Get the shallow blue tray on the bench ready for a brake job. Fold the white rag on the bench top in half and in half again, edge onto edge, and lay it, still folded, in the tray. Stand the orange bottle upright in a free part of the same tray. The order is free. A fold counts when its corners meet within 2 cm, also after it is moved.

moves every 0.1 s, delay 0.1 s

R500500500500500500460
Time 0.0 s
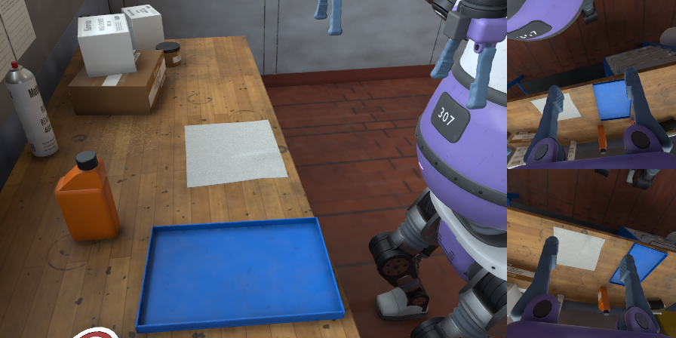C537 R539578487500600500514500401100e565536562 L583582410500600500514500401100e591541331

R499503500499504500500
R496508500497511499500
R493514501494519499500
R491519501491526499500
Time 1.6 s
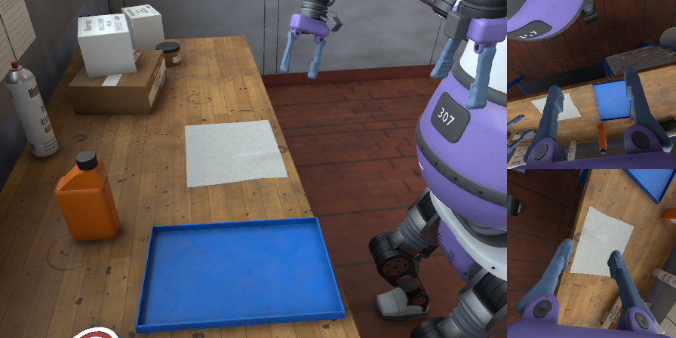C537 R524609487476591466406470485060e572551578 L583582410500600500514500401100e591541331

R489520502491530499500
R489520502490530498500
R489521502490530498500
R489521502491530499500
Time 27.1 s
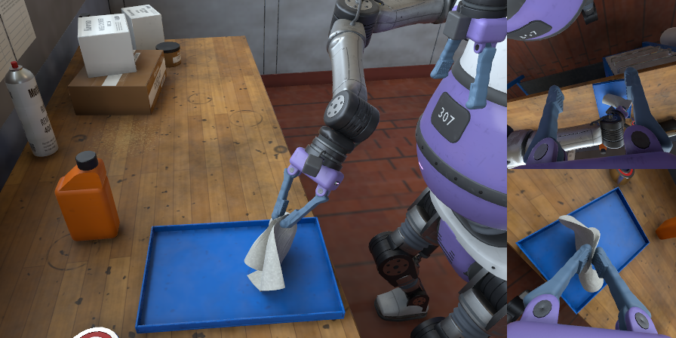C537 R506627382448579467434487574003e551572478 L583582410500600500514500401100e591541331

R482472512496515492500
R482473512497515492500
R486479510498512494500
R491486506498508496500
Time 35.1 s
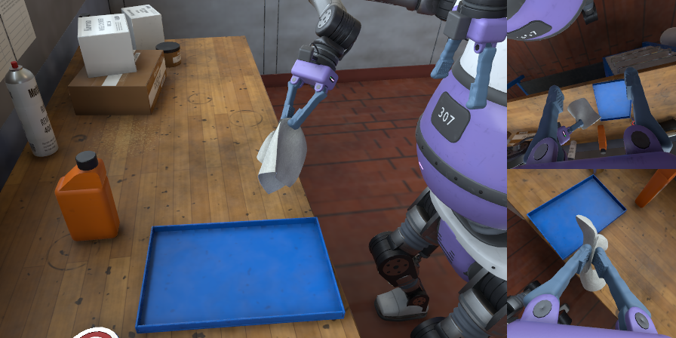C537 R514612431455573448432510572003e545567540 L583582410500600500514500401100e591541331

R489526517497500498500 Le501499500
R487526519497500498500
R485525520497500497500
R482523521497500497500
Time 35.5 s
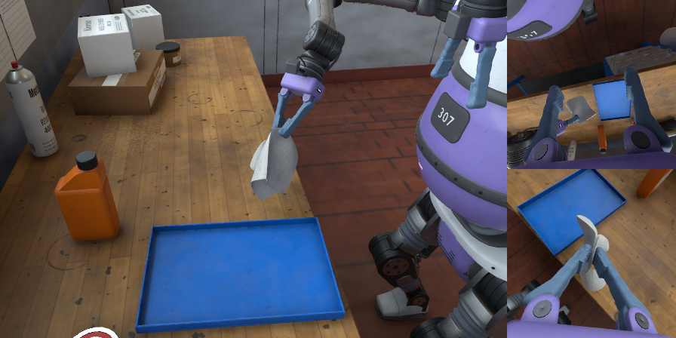C537 R510622438457572446432514572003e547571546 L583581410500600500514500401100e591541331

R478519521497500498500
R478519520498500497500
R478520519498500497500
R478521518497500498500
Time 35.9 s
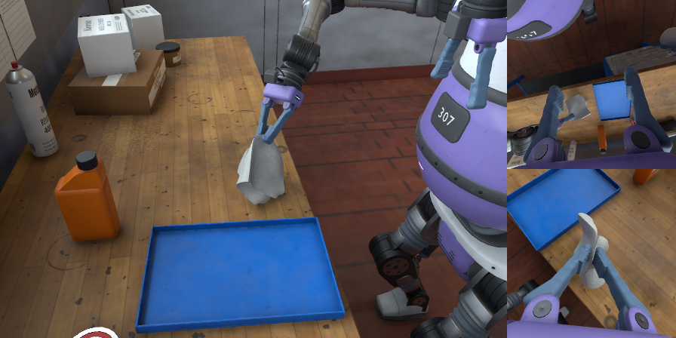C537 R500632448461572442433521571003e550578553 L583582410500600500514500401100e591541331

R478522517497500498500
R478523516497500498500
R478523516497500498500
R479525515497500497500
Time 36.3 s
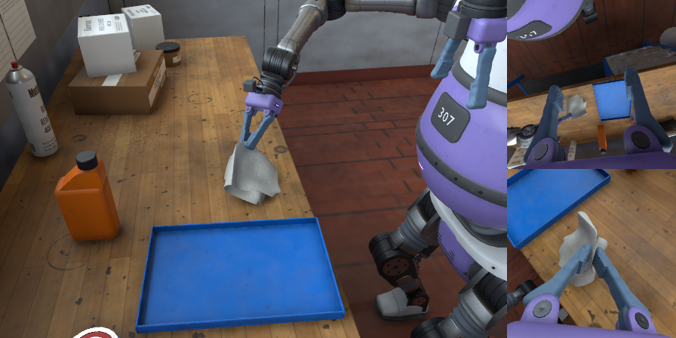C537 R491641455463571439433525570003e551582554 L583582410500600500514500401100e591541331

R480526514497500497500
R480526514497500497500
R481524514497500497500
R485519511497500497500
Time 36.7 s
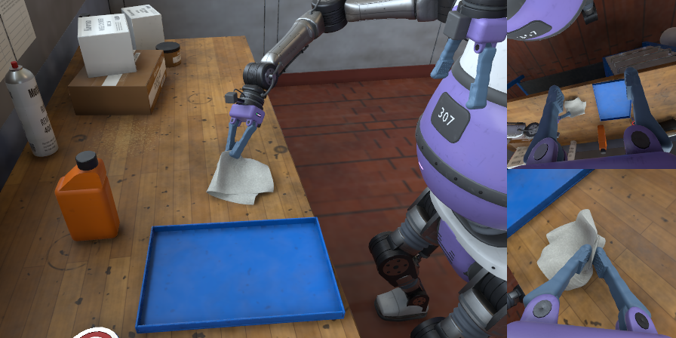C537 R481654462467569436435533568003e553593552 L583582410500600500514500401100e591541331

R489513508497500497500
R494508504
hold
hold
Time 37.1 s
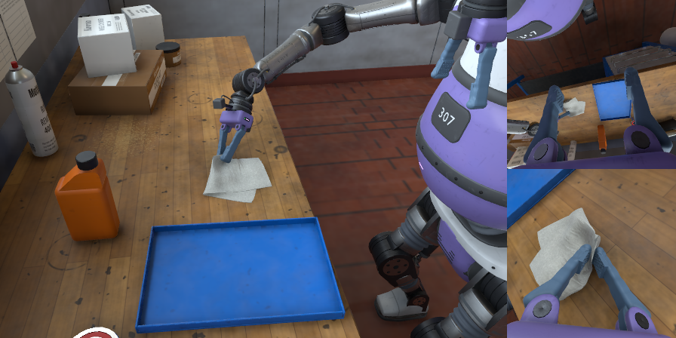C537 R477658465470567433436539567003e553597550 L583582410500600500514500401100e591541331

hold
R500501501501500501527
R500498502
R502489506
R505477509
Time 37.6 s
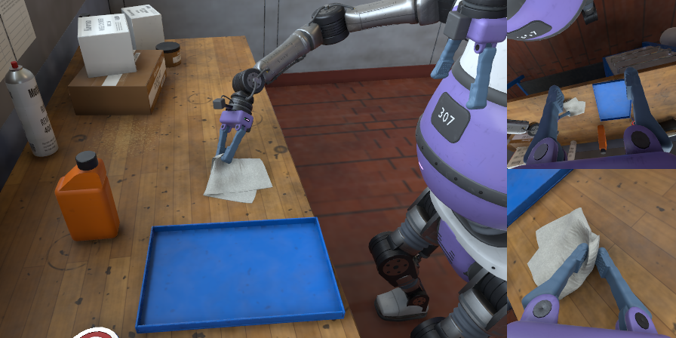C537 R477658465470568433436538567022e553597551 L583582410500600500514500401100e591541331

R510469507504496501500
R512469500508490502515
R510482482512483504500
R509498465516478505500
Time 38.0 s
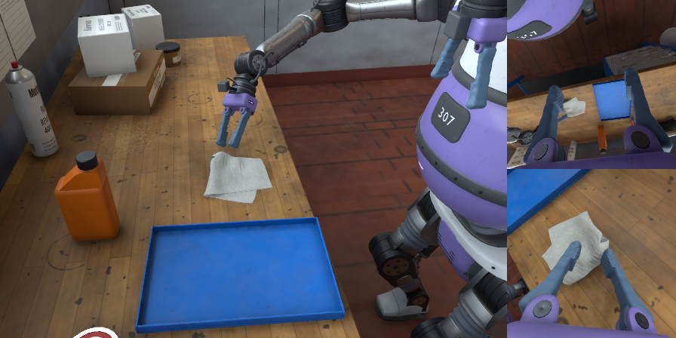C537 R481645467474572436429530563045e552587553 L583582410500600500514500401100e591541331

R508506457518476505500
R507505457519475505500
R507505458519476505500
R507505460517477506500
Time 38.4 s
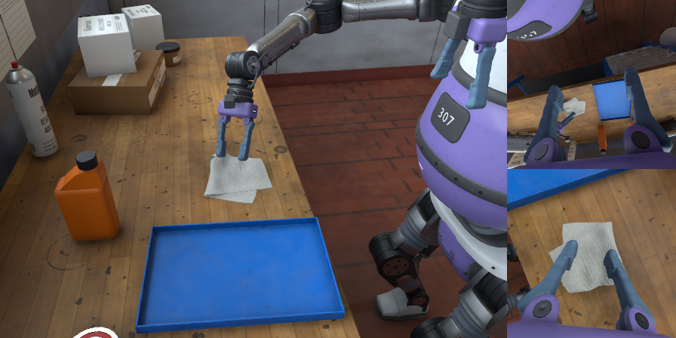C537 R484647448490587452408510537045e543584529 L583582410500600500514500401100e591541331

R505504469514482505500
R503502479510488503500
R501501490505494501500
R501500497
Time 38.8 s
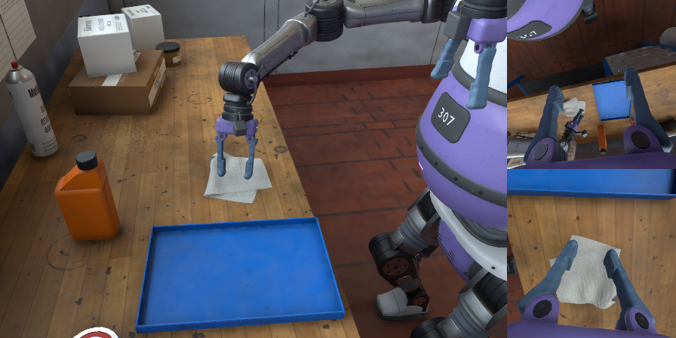C537 R486648437495594466401500515045e542582514 L583582410500600500514500401100e591541331

R500500500
hold
R500502500500500500493
R502512498499499500500
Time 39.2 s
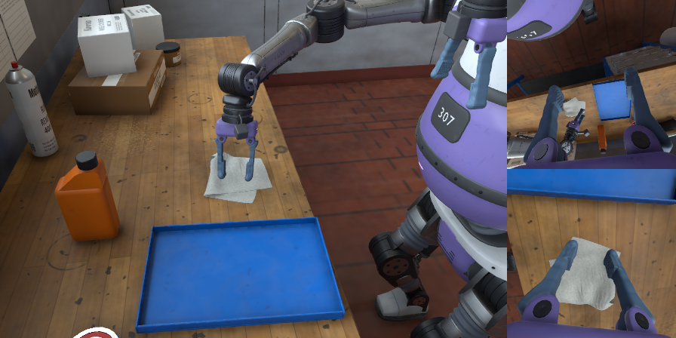C537 R486648436495594467401500514045e542582512 L583582410500600500514500401100e591541331

R504523496499498500500
R504527496499498500500
R504526496
R503521497
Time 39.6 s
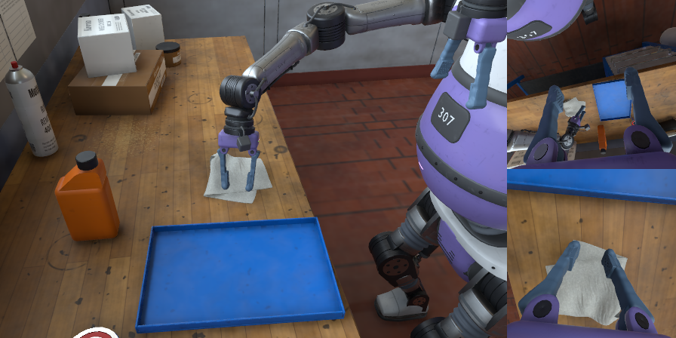C537 R488656434496594466401500512038e543587511 L583582410500600500514500401100e591541331

R501515499
R500508500
R500506500500499500500
hold
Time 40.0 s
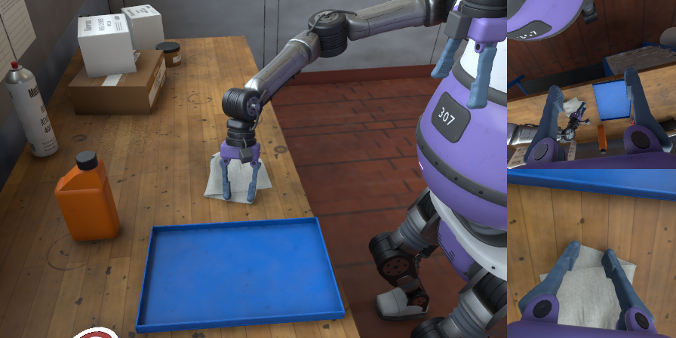C537 R488662434495594465401499512038e544590509 L583581410500600500514500401100e591541331

hold
R500506501500500500490
R500506500500500500490
R500506500501500500490
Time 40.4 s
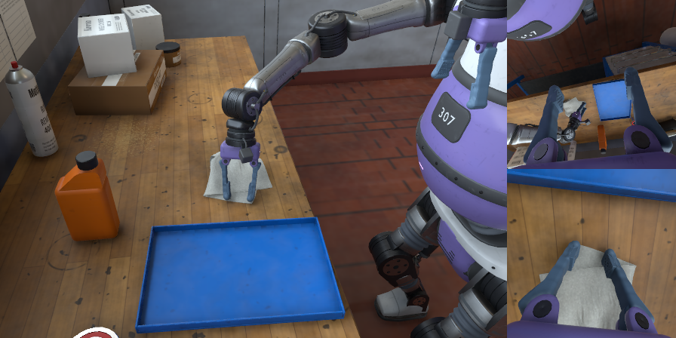C537 R488662434496594465401499511038e544590509 L583582410500600500514500401100e591541331

R500506500501500500490
hold
hold
hold
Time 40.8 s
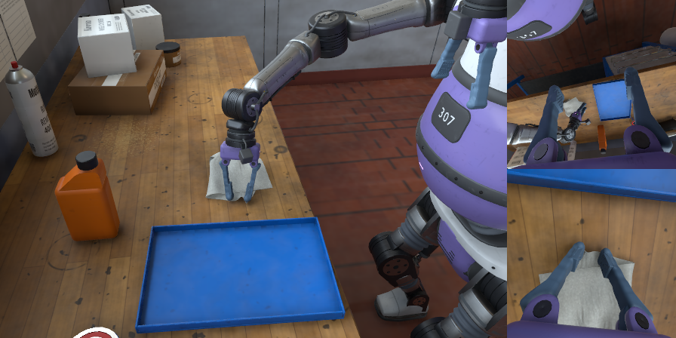C537 R488662433496594466401499511025e544590508 L583582410500600500514500401100e591541331

hold
R500505501500500500490
R500506501500500500490
R501506501500500500493
R501506501500500499493
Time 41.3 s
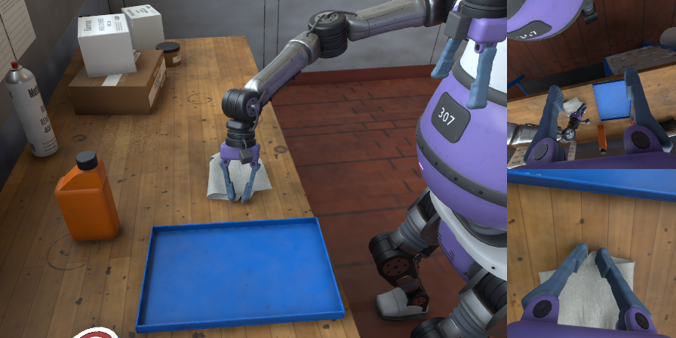C537 R488662433495594465401499511011e544590509 L583582410500600500514500401100e591541331

R500505501500500499495
R500506501
hold
hold
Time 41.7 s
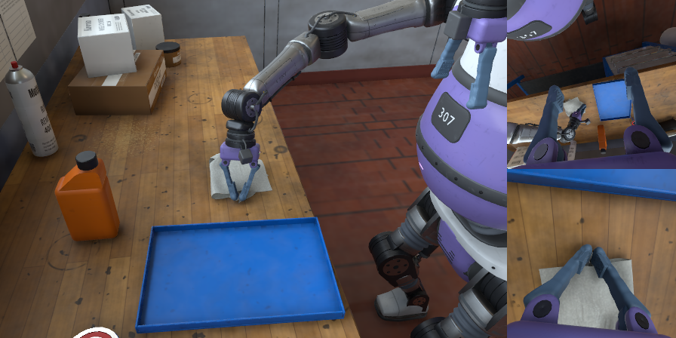C537 R488663434496594465401500511001e544591509 L583582410500600500514500401100e591541331

hold
R501505500
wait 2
R500494501502503499500
R500482503504507499500e495481502
R499466504505510499500e495471506
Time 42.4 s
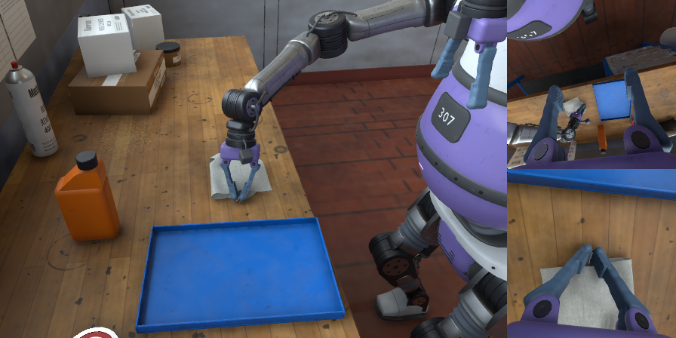C537 R488661434495594467401500514001e543587509 L583582410500600500514500401100e591541331

R499456506506514498500
R499455509506519498500
R500459512505524497500
R501464513504527497500
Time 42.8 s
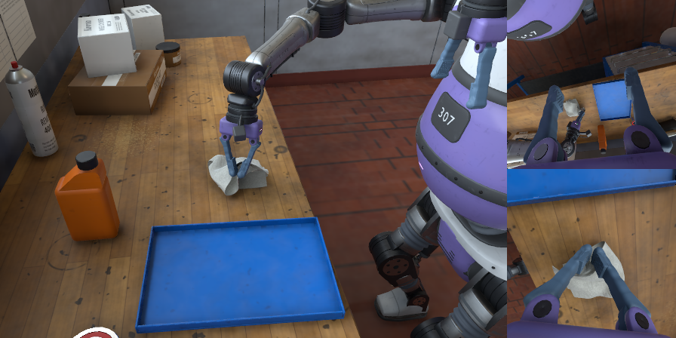C537 R488642437490597477408500538001e542573513 L583582410500600500514500401100e591541331

R501467514503528497500
R501469514503529498500
R501470514503529498500
R502471513503529497500
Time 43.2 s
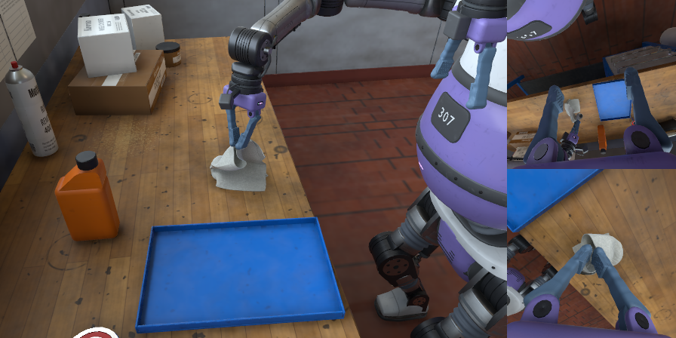C537 R488629443486598485429500570001e542565516 L583582410500600500514500401100e591541331

R502470514502529497500
R502469513501529497500
R503469512499529496500
R504468510495528495500
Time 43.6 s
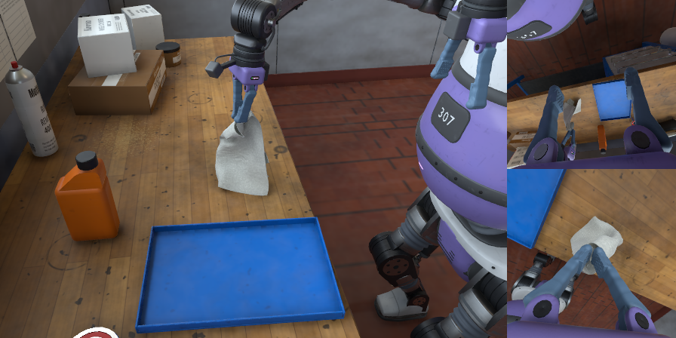C537 R489616449486599495466500594001e543556517 L583582410500600500514500401100e591541331

R505467509492527494500
R505467508490526494500
R506468507489526494500
R506468507489526494500
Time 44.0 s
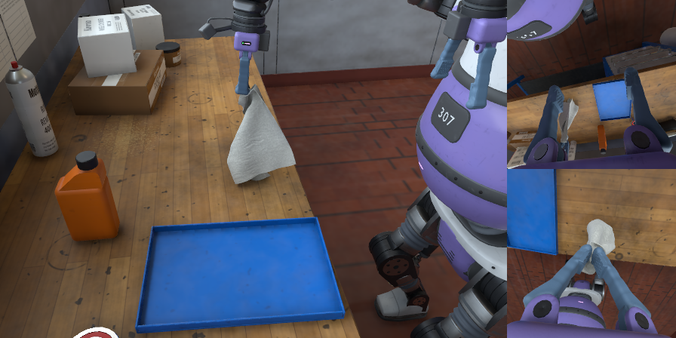C537 R491599453491599487513514598001e545548525 L583582410500600500514500401100e591541331

R505467507488526494500
R505467507488526494500e508486520
R505467507489526494500
R506467507489526494500
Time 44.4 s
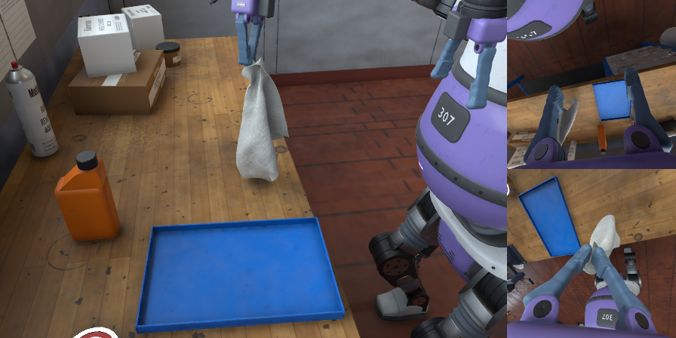C537 R494586456492596474548527584001e548544532 L583582410500600500514500401100e591541331

R505466507488526494500
R505467507488526494500
R504468507489525494500
R504475505491519495500
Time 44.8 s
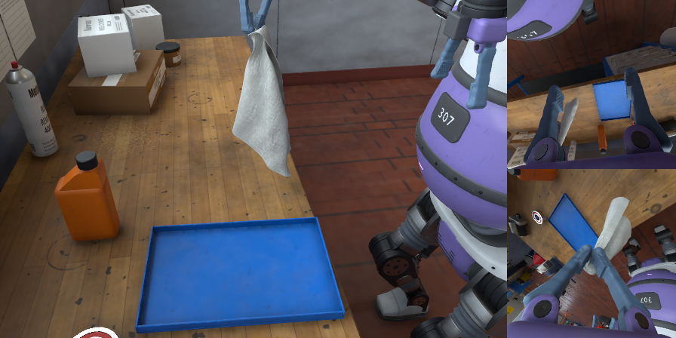C537 R496571459487591461578534552001e552539541 L583582410500600500514500401100e591541331

R502483503494513497500
R501492502497507499500
hold
R500500500
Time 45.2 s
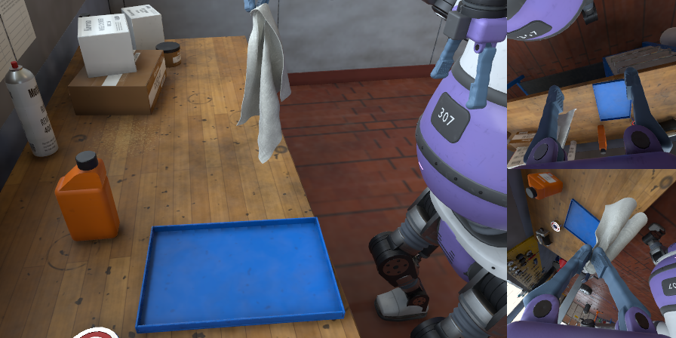C537 R497563461482588456589534530001e555536546 L583582410500600500514500401100e591541331

R499500500
hold
hold
hold
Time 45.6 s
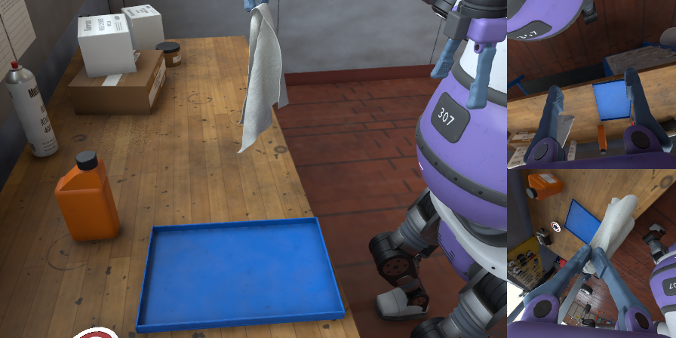C537 R497563461482588456589534530001e555536546 L583582410500600500514500401100e591541331

hold
hold
hold
hold
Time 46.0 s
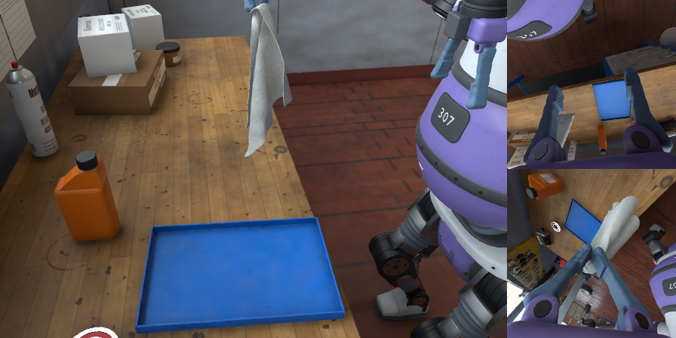C537 R497563461482588456589534531001e555536546 L583582410500600500514500401100e591541331

hold
hold
hold
hold
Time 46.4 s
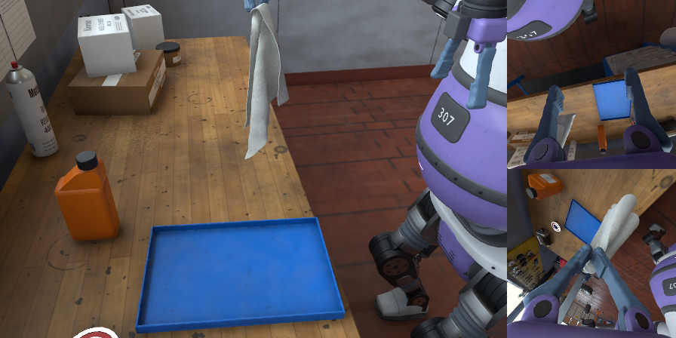C537 R497563461482588456589534531001e555536546 L583582410500600500514500401100e591541331

hold
hold
hold
hold
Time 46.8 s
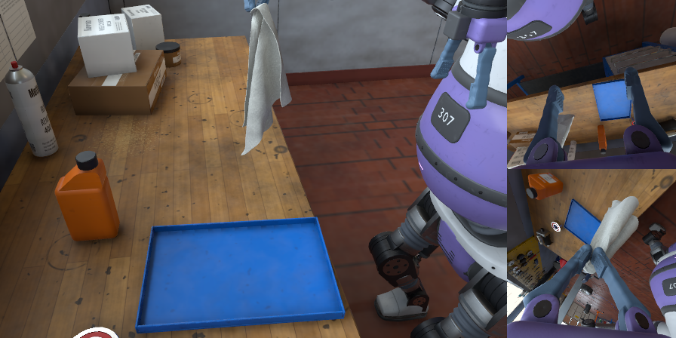C537 R497563461482588456589534531001e555536546 L583582410500600500514500401100e591541331

hold
hold
hold
hold
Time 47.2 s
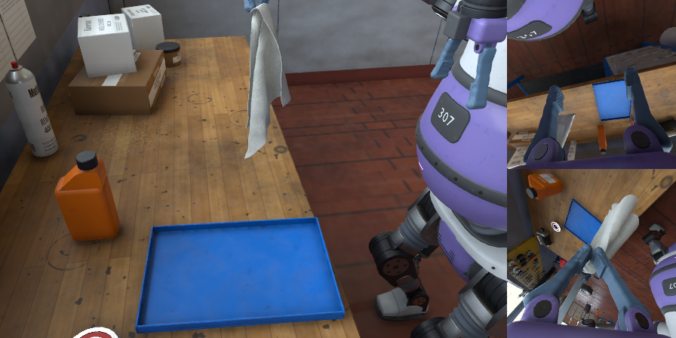C537 R497563461482588456589534531001e555536546 L583582410500600500514500401100e591541331

hold
hold
hold
hold
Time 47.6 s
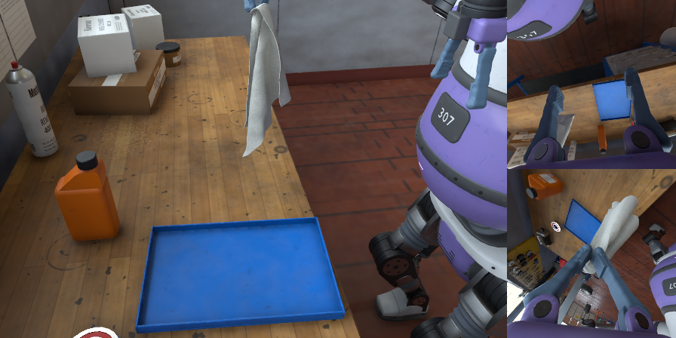C537 R497563461482588456589534531001e555536546 L583582410500600500514500401100e591541331

hold
hold
hold
hold
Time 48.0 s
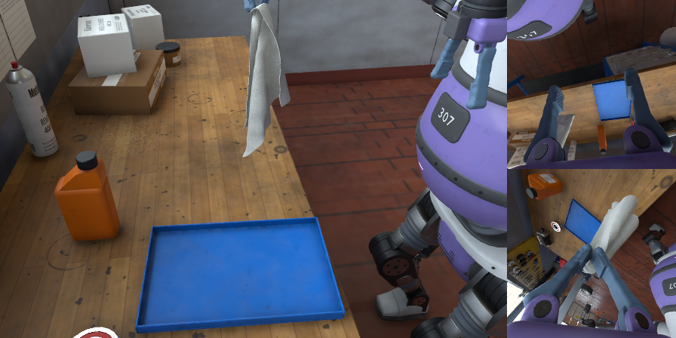C537 R497563461482588456589534531001e555536546 L583582410500600500514500401100e591541331

hold
hold
hold
hold
hold
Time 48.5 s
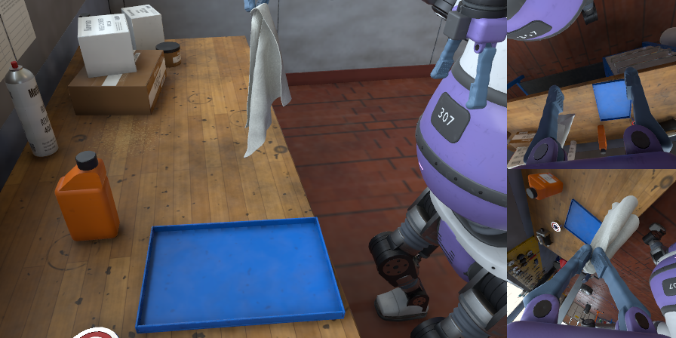C537 R497563461482588456589534531001e555536546 L583582410500600500514500401100e591541331

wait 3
L492504503504496495460
L483509505509492490460
L475514507514489486460
L470516509517486482460
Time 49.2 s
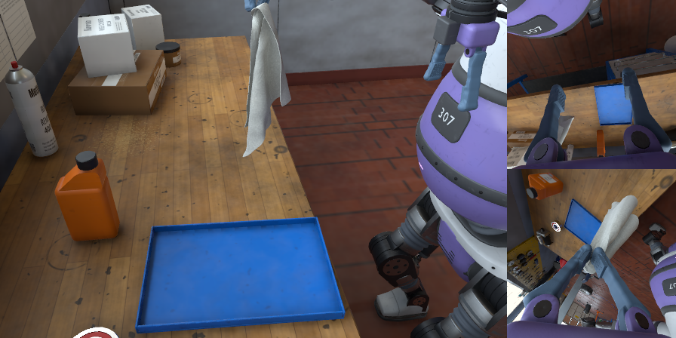C537 R497563461482588456589534531001e555536546 L579583411507599507520505402084e590545330

L468516511519485481482
L467516511519484481500
R500500500500500499500 L467516510518484481500e497529497
L467516510518485481500e496527500
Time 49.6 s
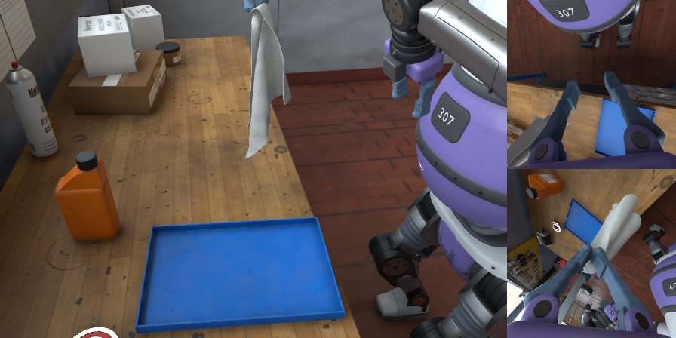C537 R497563461482588456589534530001e555536546 L564591416532585541549522416042e588563327

L466516511519485481500
L466515511519484481500
L466514510518484482500
L465514510518484482500
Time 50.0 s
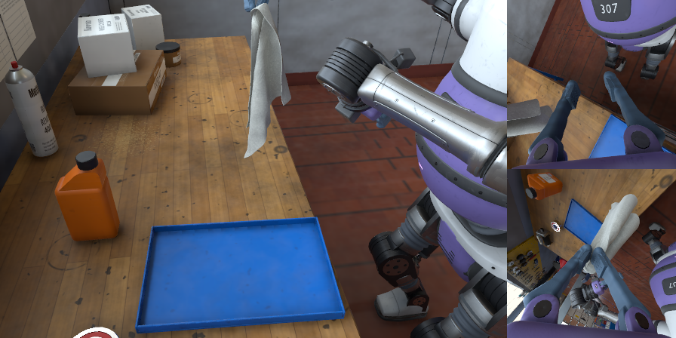C537 R497563461482588456589533530001e555536546 L548598421541557571574524438042e585577329

L465515510518484481500
L465515510519484481500
L464514510519484481500e496531514
L464513512519485482500
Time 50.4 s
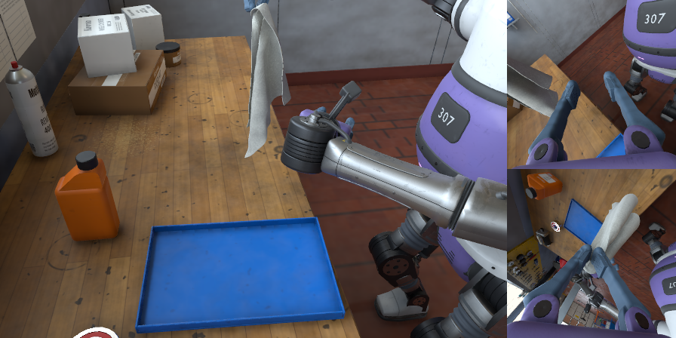C537 R497563461482588456589533531001e555536546 L534604425535527590590515460042e583588333

L463508520521485485500
L463504527523484489500
L470500526519487494500
L480498520513491497500
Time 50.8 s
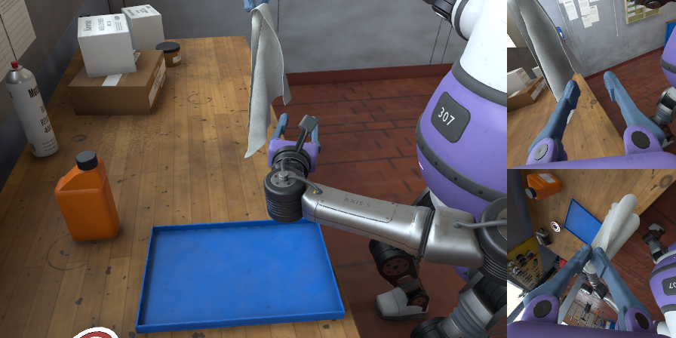C537 R497563461483588456589533531001e555536546 L516609434513487598599500487042e580606347

L490497512507495499500
hold
hold
hold
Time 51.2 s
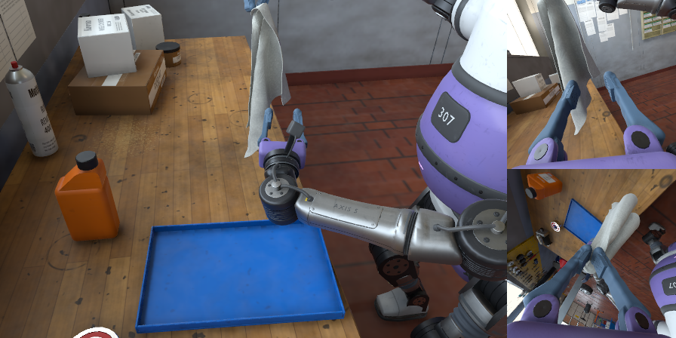C537 R497563461483588456589533531001e555536546 L512608438506478597600500493042e580609350

hold
hold
L501498506
L501496512
L502495518
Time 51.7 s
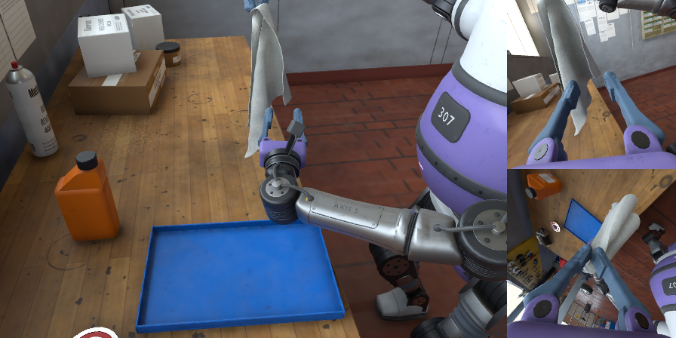C537 R497563461483588456589533531001e555536546 L513607440506478597600500493042e580609350

L503495521
L503494522
L503494522e494498508
L502496518501500500500e495498507
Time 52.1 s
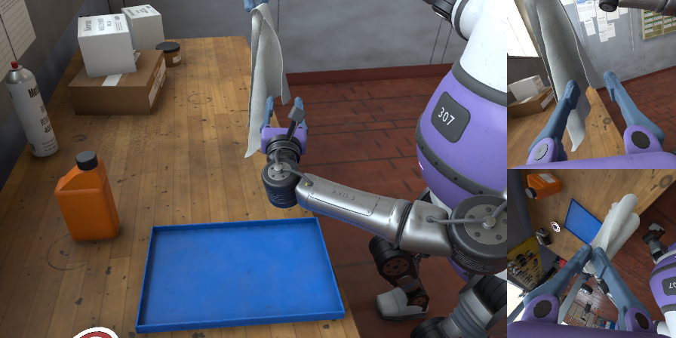C537 R497563461483588456589533531001e555536546 L514605448507478597600500493042e578610353

L501497511
L500498505
hold
L500500500
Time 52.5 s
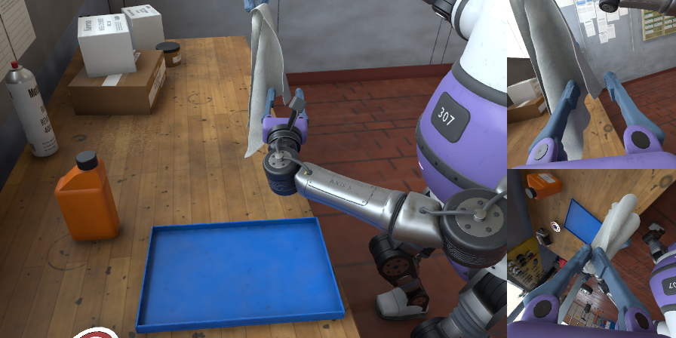C537 R497563461483588456589533531001e555536546 L514604454507477597600500493042e577609355

L500500500500500500478
hold
hold
hold
L500500500500500500480
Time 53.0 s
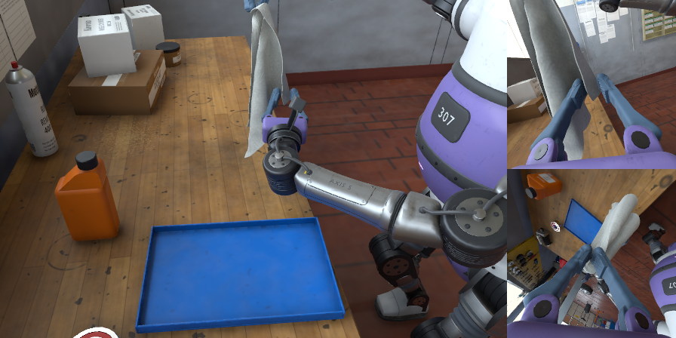C537 R497563461483588456589533531001e555536546 L514604454507477597600500493020e577609355

hold
hold
hold
hold
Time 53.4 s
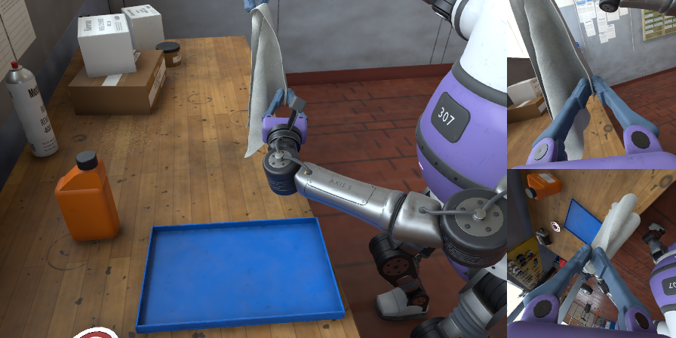C537 R497563461483588456589533531001e555536546 L514604454507477597600500493001e577609355

hold
hold
hold
hold
